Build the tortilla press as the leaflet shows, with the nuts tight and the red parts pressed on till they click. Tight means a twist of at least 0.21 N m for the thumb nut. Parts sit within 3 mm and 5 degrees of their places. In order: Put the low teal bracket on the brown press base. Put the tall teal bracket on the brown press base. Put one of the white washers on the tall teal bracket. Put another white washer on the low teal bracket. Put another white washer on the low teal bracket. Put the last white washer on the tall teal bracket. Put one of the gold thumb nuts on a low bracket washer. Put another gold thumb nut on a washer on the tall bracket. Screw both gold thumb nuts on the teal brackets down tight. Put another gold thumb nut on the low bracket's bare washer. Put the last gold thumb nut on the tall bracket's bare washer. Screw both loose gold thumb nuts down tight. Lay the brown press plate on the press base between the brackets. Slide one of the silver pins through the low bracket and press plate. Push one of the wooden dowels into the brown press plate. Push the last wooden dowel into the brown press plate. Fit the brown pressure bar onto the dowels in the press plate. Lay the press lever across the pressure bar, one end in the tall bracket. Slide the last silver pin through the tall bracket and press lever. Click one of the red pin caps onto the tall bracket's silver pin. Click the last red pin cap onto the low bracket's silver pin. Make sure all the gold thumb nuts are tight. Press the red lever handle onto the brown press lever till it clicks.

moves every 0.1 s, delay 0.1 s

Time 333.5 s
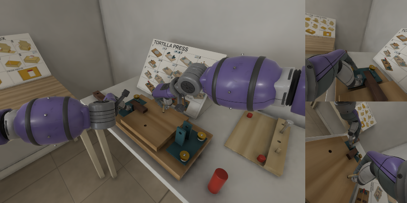C536 R514584365514593534415494553000t515536624i516556626m506545563r490543556e577523285 L472587370543570557572512432017t515476624i515431626m506456574r490460566e404547292

hold
R500500500
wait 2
R500501500
hold
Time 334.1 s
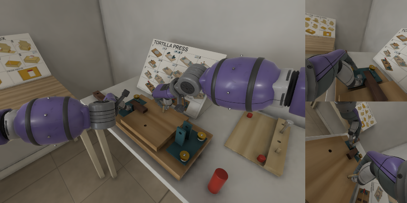C536 R513585366514593534415494553000t515536624i516556626m506545563r490543556e577523285 L472587370543570557572512432017t515476624i515431626m506456574r490460566e404547292

hold
R500498498
R500495497
R501492498
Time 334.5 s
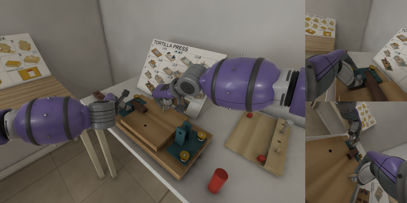C536 R513585365514593534415494553000t515536624i516556626m506545563r490543556e577523285 L472587370543570557572512432017t515476624i515431626m506456574r490460566e404547292

R500492500
R500492501
R499493502
R500495502
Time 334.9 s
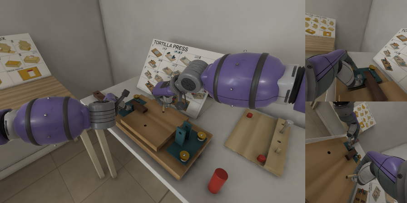C536 R513581365514593534415494553000t515536624i516556626m506545563r490543556e578521285 L472587370543570557572512432017t515476624i515431626m506456574r490460566e404547292

hold
hold
hold
R500504499
R500507498501499500500
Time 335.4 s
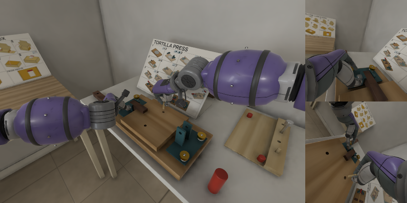C536 R513580365514593534415494553000t515536624i516556626m506545563r490543556e577521285 L472587370543570557572512432017t515476624i515431626m506456574r490460566e404547292

R500509497
R500508497501500500500e502500499
R500506500e500500500
R500504502e498501501
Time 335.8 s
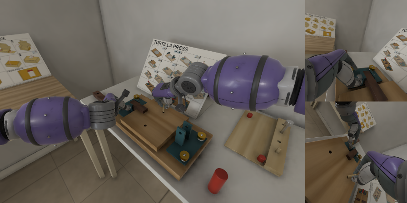C536 R513583364514592535415493552000t515536624i516556626m506545563r490543556e578522284 L472587370543570557572512432017t515476624i515431626m506456574r490460566e404547292

R500503503
R499503503
R499503502
hold
